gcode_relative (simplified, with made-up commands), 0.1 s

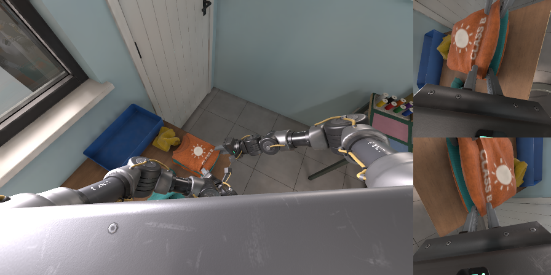R 464 -85 69, 23 68 -69, 38 59 71, 20. L 352 -13 69, 70 32 -64, -38 -59 -71, 21. Base. Camera 115 -4 855, 48 -3 -88, -6 -100 0

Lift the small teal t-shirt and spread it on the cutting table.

T1 G91 G1 X-1.7 Y-3.0 Z0.5
T2 G91 G1 X-2.2 Y-2.9 Z0.5
